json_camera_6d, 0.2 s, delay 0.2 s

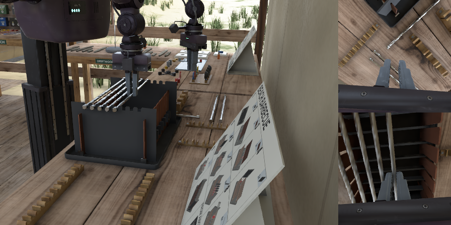R -116 -66 1030, -2 94 34, 98 9 -19, 7. L 85 -169 1211, -2 94 34, -48 -31 82, 14. Base. Camera 457, 2 -94 -34
{"right": {"position": [-0.116, -0.066, 1.030], "rotation": [0.206, -0.329, 0.922, 0.978, 0.090, -0.187], "gripper": 0.007}, "left": {"position": [0.085, -0.169, 1.211], "rotation": [-0.877, 0.148, -0.458, -0.481, -0.307, 0.821], "gripper": 0.014}, "base": [0.000, 0.000, 0.000]}

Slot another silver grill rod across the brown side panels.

{"right": {"position": [-0.117, -0.070, 1.027], "rotation": [0.206, -0.328, 0.922, 0.978, 0.088, -0.188], "gripper": 0.022}, "left": {"position": [0.084, -0.168, 1.212], "rotation": [-0.864, 0.159, -0.478, -0.504, -0.305, 0.808], "gripper": 0.014}, "base": [0.000, 0.000, 0.000]}
